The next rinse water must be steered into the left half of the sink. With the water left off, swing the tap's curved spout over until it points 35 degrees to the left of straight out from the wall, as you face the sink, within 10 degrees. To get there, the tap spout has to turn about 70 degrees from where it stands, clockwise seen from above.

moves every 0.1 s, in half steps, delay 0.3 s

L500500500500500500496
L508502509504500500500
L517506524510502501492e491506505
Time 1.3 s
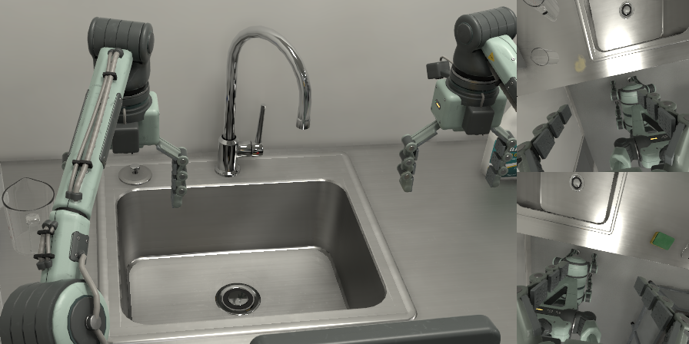C535 R578675494500600500599500515116e612654427 L467675475500600500599500515116e458654401

L533510543518502503500e484512512
L549514564527502502496e481516519
L561516575532504502500e482518525
L564516578534504502496e484522531
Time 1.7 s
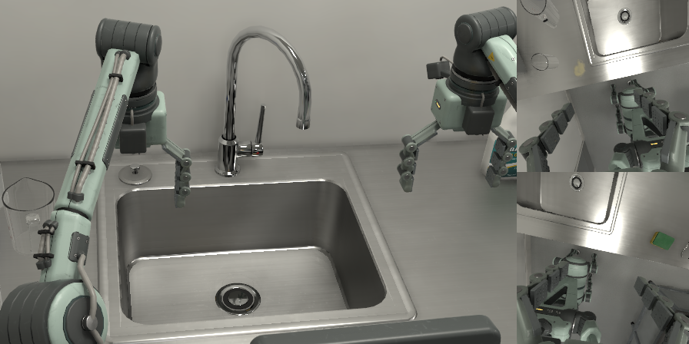C535 R578675494500600500599500515116e612654427 L471677481499600508599500515108e457655402

L565516575532502502500e495518529
L568514576532502502496e511506521
L571514576532504502500e513506525
L568514576532504502496e512512530
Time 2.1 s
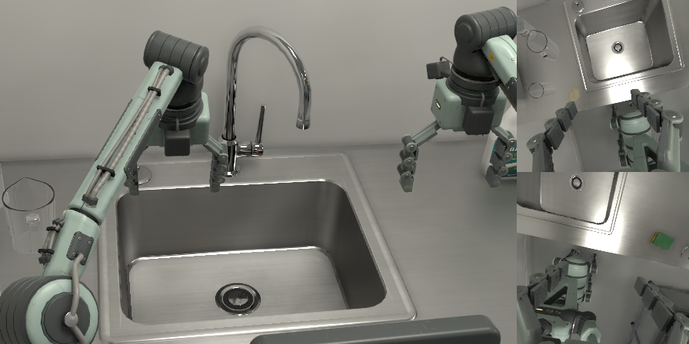C535 R578675494500600500599500515116e612654427 L483680496497596529599499512100e455659407

L566516577532504502500e520508528
L568516576532504502496e526504524
L568514576532504502500e532504525
L566516577532504502496e536504525
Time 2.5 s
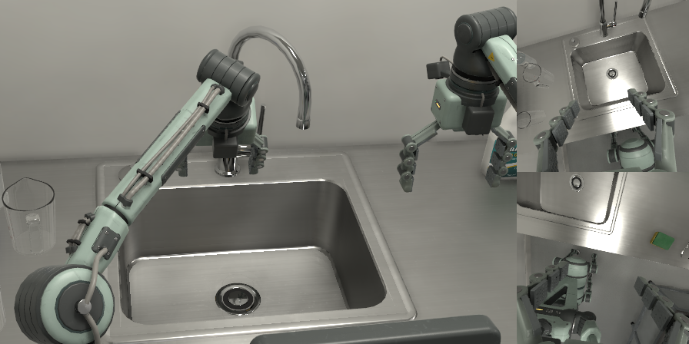C535 R578675494500600500599500515116e612654427 L498683512497587550599498510091e458661414

L563518579532504502500e537504526
L563516579533504503496
L561516580534504502500
L558518582536504501496
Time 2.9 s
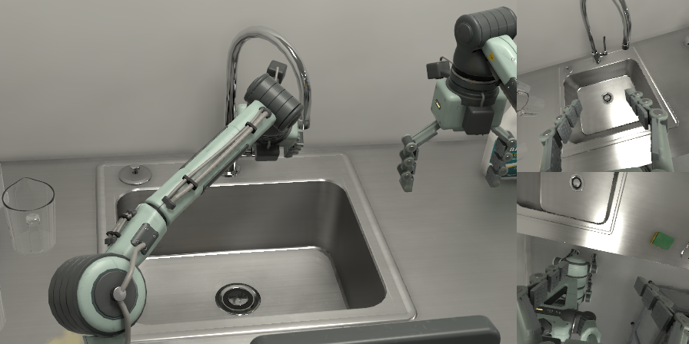C535 R578675494500600500599500515116e612654427 L513686529497573568600498507083e466662420

L550518582537504503500e550514528
L544518579535504504497e544522534
L535516575533504503500e526538545
L522518571530502503496e518546548
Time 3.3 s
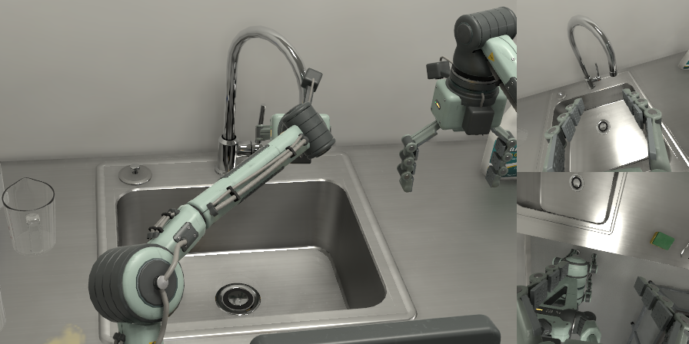C535 R578675494500600500599500515116e612654427 L526690547497554584600498504075e475665427

L515516559522502501500e520540537
L510512543
L501506525
L499502510
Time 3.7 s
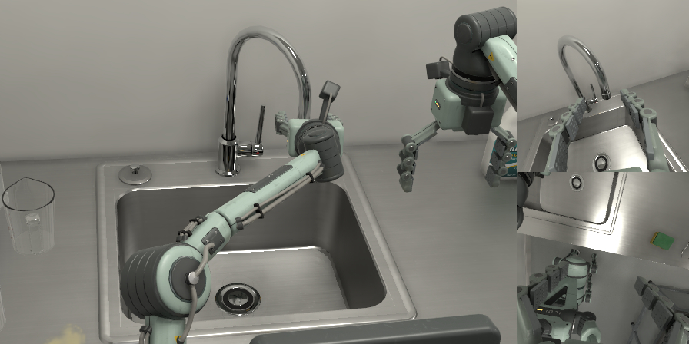C535 R578675494500600500599500515116e612654427 L533694563498534594600500502067e483672436

hold
hold
L498502504500500500495
L498508523
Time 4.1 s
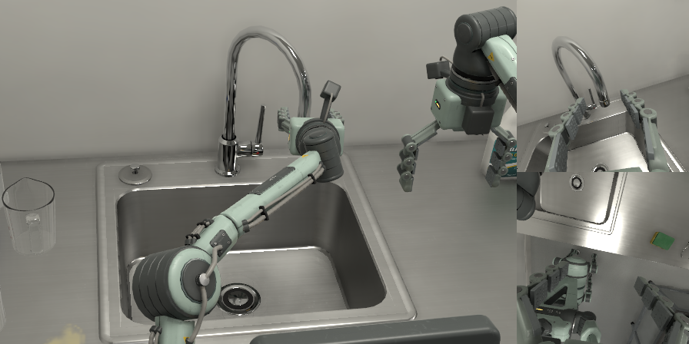C535 R578675494500600500599500515116e612654427 L534695568499531595600500501067e486677440

L498514543500500500482
L500518554
L501516551503500501463
L499510533
L501504516
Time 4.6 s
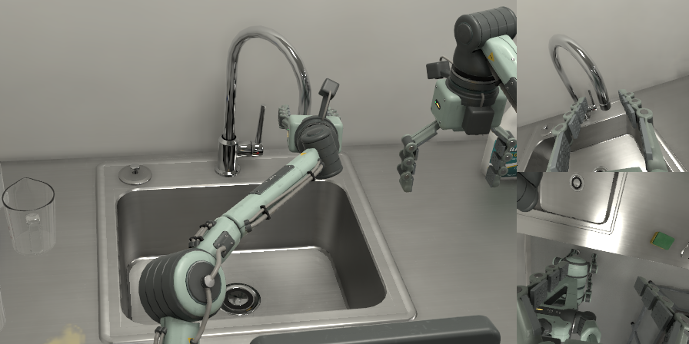C535 R578675494500600500599500515116e612654427 L533697573499532595600500502055e488681444

L501500506500500500500
L501500502
hold
hold
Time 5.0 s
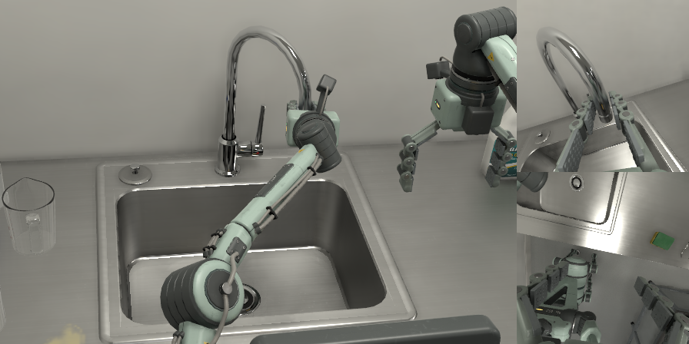C535 R578675494500600500599500515116e612654427 L533700581498531595600500502022e493690449

L490500492500502500500
L477500481e462468484
L458500470500502500500e440460476
L442500463500502500500e416468474
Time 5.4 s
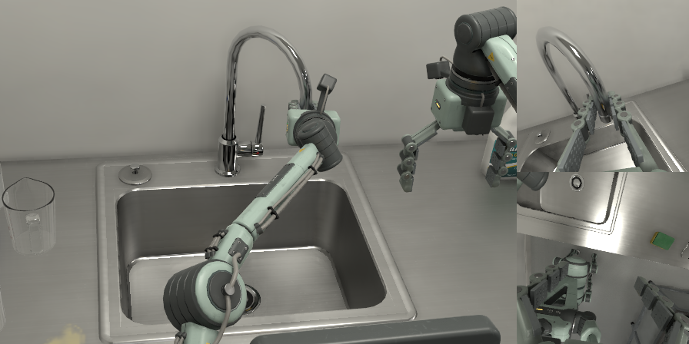C535 R578675494500600500599500516116e612654427 L533700581498531595600500502022e494690449

L430500463500502500500
L423500467498502501500
L419500475498502501500
L417500483500504500507e430494470
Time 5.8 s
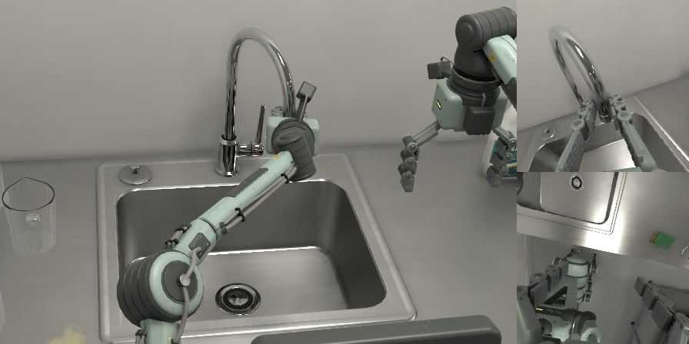C535 R578675494500600500599500515116e612654427 L524700574502530595600500498022e480683444

L415500491500504500500e439500474
L415500499e444508481
L414500506500502500500e449514487
L419500513500504500500e456518490
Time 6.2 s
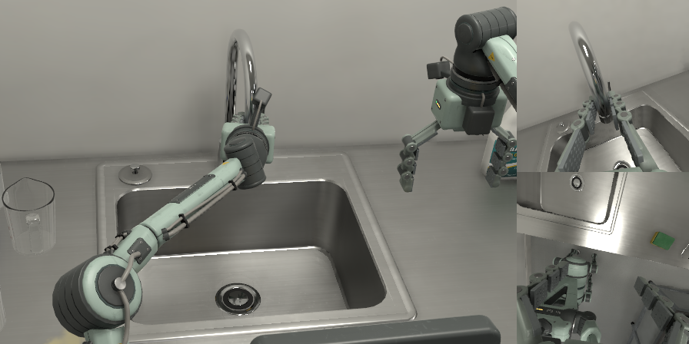C535 R578675494500600500599500515116e612654427 L507700568506531595600500494022e462680437

L423500517500504500500e467522497
L434500519
L451500516500500500500
L467500511
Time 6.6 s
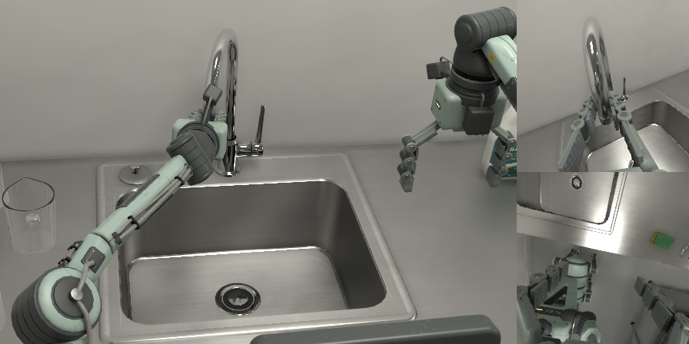C535 R578675494500600500599500515116e612654427 L489700570509531595600500490021e451683434

L483500506
L491500501
hold
hold
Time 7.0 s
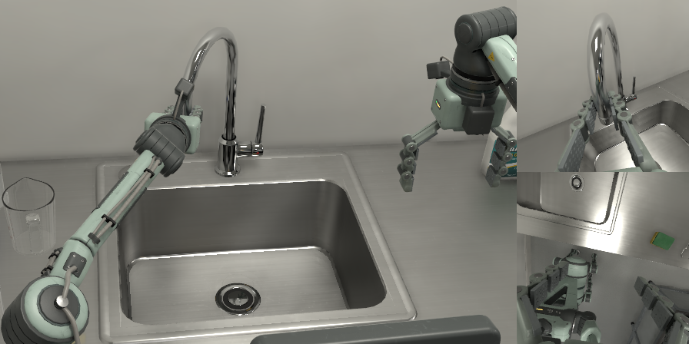C535 R578675494500600500599500515116e612654427 L480700573511531595599500489021e447688435

L497500499499500503520
hold
hold
L499500498500498500500
hold
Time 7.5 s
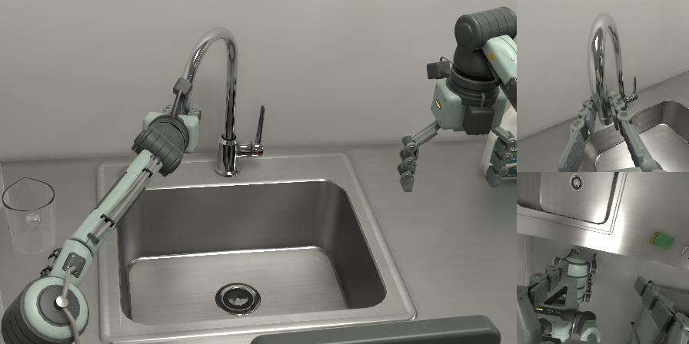C535 R578675494500600500599500515116e612654427 L480700573511531595599500489021e446688435

hold
hold
hold
L499496491500500500518
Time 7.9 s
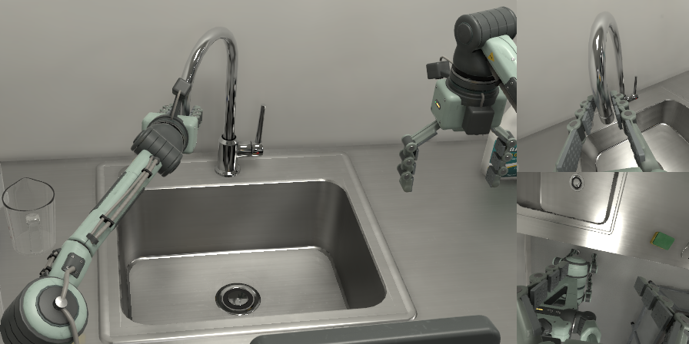C535 R578675494500600500599500515116e612654427 L479700573510531595599500489036e446688435

L498490473
L495482449500500500531e471472457
L492476425e459464438
L489470410500500500525e450468427
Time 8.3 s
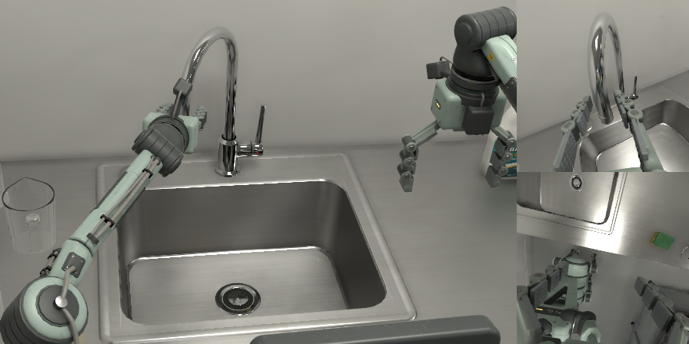C535 R578675494500600500599500515116e612654427 L480699572510531595599500489047e446687434

L489470406e451478424
L492474418498500501532e459486434
L494482438e471492452
L497488462e482496471
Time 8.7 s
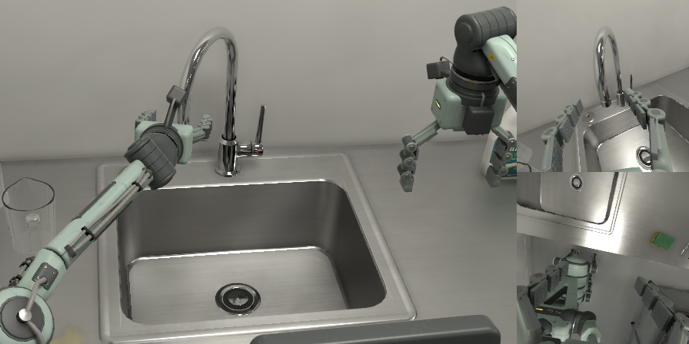C535 R578675494500600500599500515116e612654427 L478694557510530595599500490083e437681421

Le494498487
L502500499
hold
L500500500
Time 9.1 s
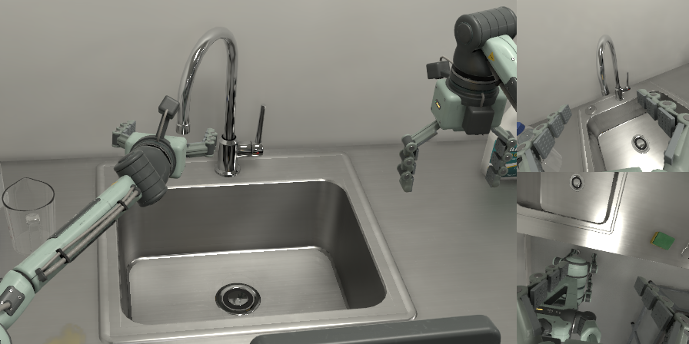C535 R578675494500600500599500515116e612654427 L476690542510530595599500490115e430679410

hold
hold
hold
hold
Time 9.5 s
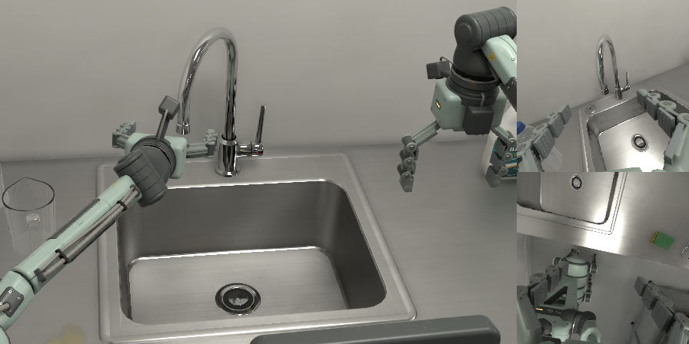C535 R578675494500600500599500515116e612654427 L476689542510531595599500490115e430678410

hold
hold
hold
hold
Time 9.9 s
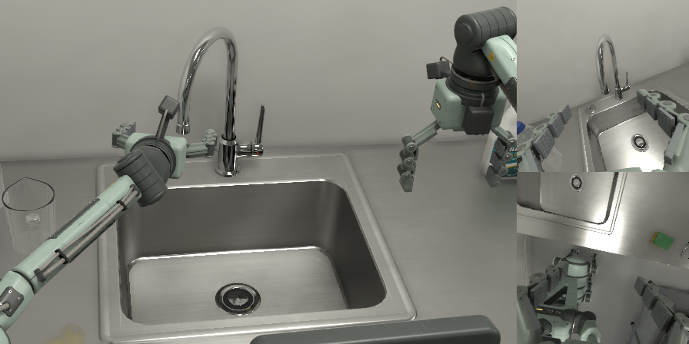C535 R578675494500600500599500515116e612654427 L476690542510531595599500490115e430678410

hold
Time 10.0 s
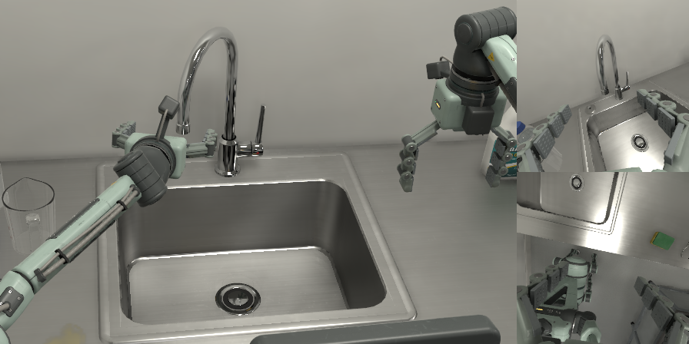C535 R578675494500600500599500515116e612654427 L476690542510531595599500490115e430678410

hold
hold
hold
hold
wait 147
done
